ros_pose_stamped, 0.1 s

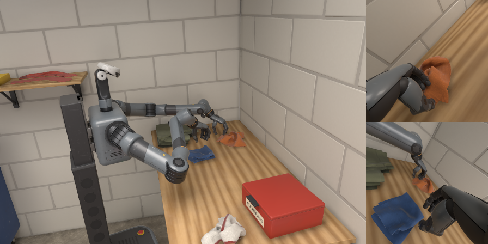R 526 -81 149, 6 11 -99, 94 31 9, 30, tips 17 24 123, 26 70 125, 6 70 124, -15 70 121. L 765 118 52, 2 -2 -100, -87 49 -2, 33, tips 17 -23 123, 26 -72 124, 6 -72 124, -15 -73 121. Base. Camera -80 -1425 844, 33 87 -37, 92 -38 -6
right_pose: {position: {x: 0.5259, y: -0.0812, z: 0.1494}, orientation: {x: -0.582, y: -0.811, z: -0.062, w: 0.006}}
right_gripper: {position: 0.0300}
right_thumb: {thumb_x: 0.0171, thumb_y: 0.0237, thumb_z: 0.1234}
right_index: {index_x: 0.0256, index_y: 0.0700, index_z: 0.1251}
right_middle: {middle_x: 0.0056, middle_y: 0.0703, middle_z: 0.1244}
right_ring: {ring_x: -0.0146, ring_y: 0.0699, ring_z: 0.1208}
left_pose: {position: {x: 0.7650, y: 0.1184, z: 0.0517}, orientation: {x: -0.504, y: 0.864, z: -0.013, w: 0.002}}
left_gripper: {position: 0.0325}
left_thumb: {thumb_x: 0.0167, thumb_y: -0.0229, thumb_z: 0.1230}
left_index: {index_x: 0.0258, index_y: -0.0716, index_z: 0.1240}
left_middle: {middle_x: 0.0056, middle_y: -0.0721, middle_z: 0.1244}
left_ring: {ring_x: -0.0149, ring_y: -0.0733, ring_z: 0.1213}
base: {forward: 0.0000, left: 0.0000, turn_left: 0.000}

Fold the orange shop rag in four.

right_pose: {position: {x: 0.5259, y: -0.0811, z: 0.1495}, orientation: {x: -0.582, y: -0.811, z: -0.062, w: 0.006}}
right_gripper: {position: 0.0301}
right_thumb: {thumb_x: 0.0170, thumb_y: 0.0238, thumb_z: 0.1234}
right_index: {index_x: 0.0259, index_y: 0.0698, index_z: 0.1250}
right_middle: {middle_x: 0.0056, middle_y: 0.0707, middle_z: 0.1249}
right_ring: {ring_x: -0.0150, ring_y: 0.0699, ring_z: 0.1214}
left_pose: {position: {x: 0.7828, y: 0.1208, z: 0.0438}, orientation: {x: -0.483, y: 0.875, z: -0.024, w: 0.013}}
left_gripper: {position: 0.0359}
left_thumb: {thumb_x: 0.0167, thumb_y: -0.0206, thumb_z: 0.1234}
left_index: {index_x: 0.0259, index_y: -0.0731, index_z: 0.1249}
left_middle: {middle_x: 0.0056, middle_y: -0.0721, middle_z: 0.1239}
left_ring: {ring_x: -0.0151, ring_y: -0.0732, ring_z: 0.1213}
